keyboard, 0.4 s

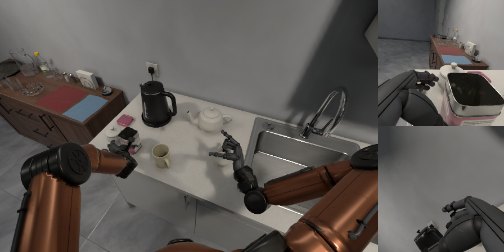R 100 505 404, -87 -17 46, 49 -14 86, 61, tips 13 -11 103, 13 89 104, 5 37 63, -9 34 55. L -304 695 549, 18 57 80, 98 -1 -21, 81, tips 12 18 99, 18 -97 100, 3 -97 101, -11 -98 98. Camera 778, 0 72 69, 100 0 0

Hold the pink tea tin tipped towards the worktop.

L> d5 f15 w21 x3 thumb 0 -13 6 index 0 13 5 middle 0 13 5 ring 0 14 5
